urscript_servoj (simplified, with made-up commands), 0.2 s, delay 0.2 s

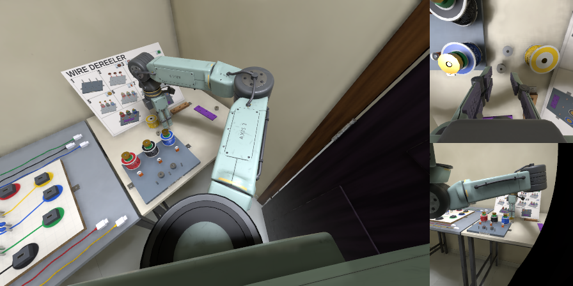R joints 33 101 -92 95 -78 88 118, 743 136 851, -1 0 -100, 84 55 -1, 37. Torso joints 617. Base. Head -10 54. Camera 228 -12 1337, 58 -10 -81, -17 -99 0
servoj([0.5758, 1.7715, -1.5988, 1.6535, -1.3676, 1.5312, 2.0591])
rq_move(177)
set_torso([0.617])
set_base([0.000, 0.000, 0.0000])
set_head([-0.1664, 0.9378])

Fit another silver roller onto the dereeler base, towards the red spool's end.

servoj([0.5765, 1.7297, -1.6296, 1.6695, -1.4174, 1.4996, 2.0710])
set_base([0.000, 0.000, -0.0001])
